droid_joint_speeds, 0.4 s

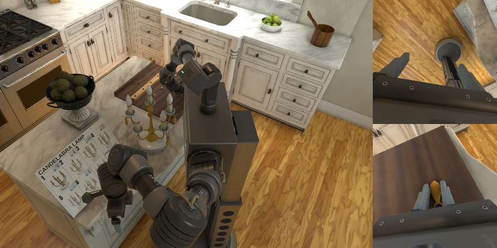R joints 68 85 -131 91 -65 -30 60, 80 -750 26, -48 -51 -72, -72 69 0, 25. L joints 160 50 -131 131 -79 41 159, 359 361 441, 0 0 -100, 0 -100 0, 110. Torso joints 915. Base. Camera 196 809 1341, -6 -69 -73, -100 4 4

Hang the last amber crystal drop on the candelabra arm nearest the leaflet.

[0.14, 0.17, 0.12, 0.13, -0.22, -0.06, -0.12, 0.83, 0.00, 0.00, 0.00, 0.00, 0.00, 0.00, 0.00, 0.00, 0.000, 0.000, 0.000, 0.000]
